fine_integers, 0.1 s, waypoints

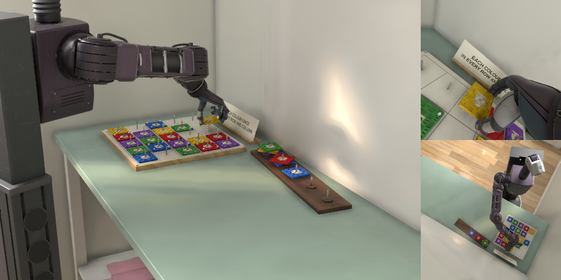R 625 34 60, 2 5 -100, 93 -37 0, 54, tips 13 6 104, 20 73 105, 6 73 105, -8 34 50, -18 34 46. Base. Camera -774 -1384 717, 66 67 -34, 71 -70 -1
62496,3446,5989,-25715,-17537,-598,5447,1326,580,10436,2012,7256,10515,565,7318,10519,-826,3418,5034,-1808,3371,4555,0,0,0

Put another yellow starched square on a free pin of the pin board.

62465,3252,5970,-25912,-17671,-119,4055,1294,1279,10426,1991,6888,10515,554,6955,10495,-840,3335,5091,-1779,3370,4553,-15,5,-1
